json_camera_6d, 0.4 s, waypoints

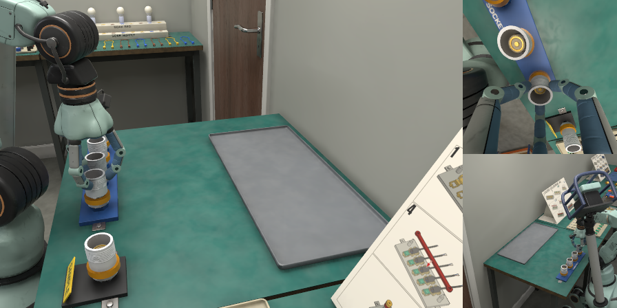R -256 40 709, -1 89 47, 80 29 -53, 33, tips 0 -24 146, 22 12 146, -22 13 146. Base. Camera 444, 0 -89 -46
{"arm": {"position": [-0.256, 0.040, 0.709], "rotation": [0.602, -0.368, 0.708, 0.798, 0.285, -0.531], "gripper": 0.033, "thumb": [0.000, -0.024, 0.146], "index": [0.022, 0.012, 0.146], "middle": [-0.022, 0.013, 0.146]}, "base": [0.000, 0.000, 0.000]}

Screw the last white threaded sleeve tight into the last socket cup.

{"arm": {"position": [-0.256, 0.043, 0.710], "rotation": [1.000, 0.003, 0.000, -0.001, 0.469, -0.883], "gripper": 0.019, "thumb": [0.000, -0.012, 0.142], "index": [0.008, 0.006, 0.141], "middle": [-0.009, 0.002, 0.140]}, "base": [0.000, 0.000, 0.000]}
